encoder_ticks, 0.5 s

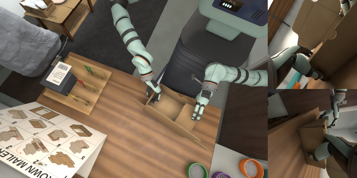R joints 39 54 -62 110 56 -31 -33, 449 -110 27, 58 7 -81, -7 100 4, 3, tips 13 32 103, 19 48 104, 4 48 103. L joints 8 19 -55 116 -31 -91 92, 397 94 51, 58 20 -79, -80 -5 -59, 70, tips 12 -1 105, 18 -83 104, 2 -85 105. Torso joints 262. Base. Camera 633 -72 662, -27 -20 -94, -56 83 -2
2494,2664,1346,3295,2691,1691,1677,3,13,32,103,19,48,104,4,48,103,2138,2262,1426,3372,1696,1012,3100,70,12,-1,105,18,-83,104,2,-85,105,262,0,0,2048

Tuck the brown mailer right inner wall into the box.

2419,2603,1414,3296,2562,1600,1791,0,15,42,99,17,43,102,3,47,103,2141,2262,1433,3364,1714,1017,3094,55,13,-6,106,18,-73,106,3,-78,106,261,0,0,2048
